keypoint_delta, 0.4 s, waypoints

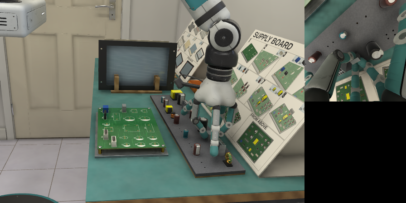R 172 347 694, 0 100 0, 98 0 21, 9, tips 0 -12 146, 110 -36 131, 7 11 146, -7 10 146, -110 -36 131. Base. Camera 376, 2 36 93, 100 -7 0

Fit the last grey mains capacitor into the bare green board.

R500488501508500501492500497t500520487i491503507m490485489r510484488l508503507
